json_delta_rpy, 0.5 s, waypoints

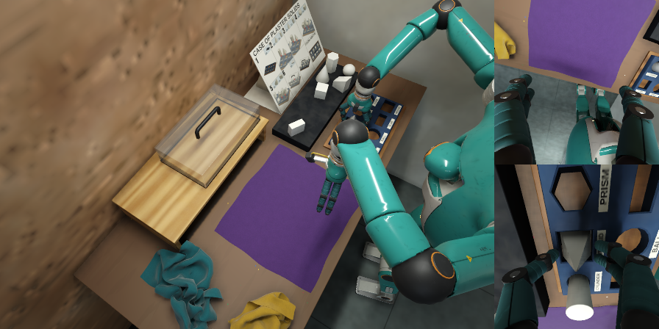R 407 -276 55, 0 1 -100, -98 20 0, 53, tips 0 -36 146, 12 35 147, -12 35 146. L 431 170 297, 0 0 -100, 1 -100 0, 126, tips 0 75 145, 12 -74 147, -12 -74 147. Base. Camera 469 633 1121, 21 -47 -86, -93 -36 -4

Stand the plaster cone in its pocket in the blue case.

{"right": {"position": {"x": 8.3, "y": -10.2, "z": 72.7}, "rotation": {"roll": -0.4, "pitch": 0.2, "yaw": 0.0}, "thumb": {"thumb_x": 0.0, "thumb_y": -0.3, "thumb_z": 0.0}, "index": {"index_x": 0.0, "index_y": 0.1, "index_z": 0.0}, "middle": {"middle_x": 0.0, "middle_y": 0.3, "middle_z": 0.0}}, "left": {"position": {"x": -0.1, "y": 0.0, "z": 0.1}}}
